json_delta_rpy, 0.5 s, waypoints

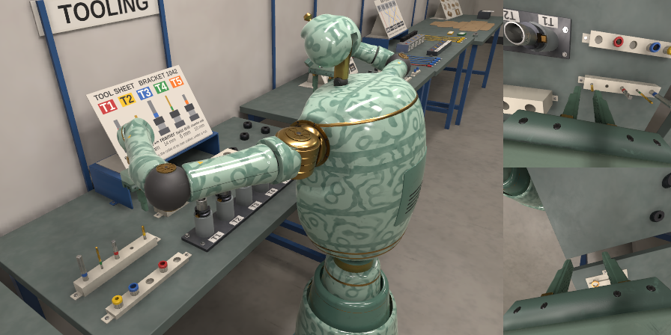R 370 -459 1069, 1 1 -100, 100 -4 1, 54. L 452 398 977, 0 -1 -100, 9 100 -1, 24. Base. Camera -358 976 1602, 53 -69 -48, -80 -59 -4

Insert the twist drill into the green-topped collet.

{"right": {"position": {"x": 0.2, "y": -0.2, "z": -0.2}}, "left": {"position": {"x": 30.0, "y": 166.8, "z": -23.6}, "rotation": {"roll": 0.9, "pitch": -0.4, "yaw": -0.5}}}
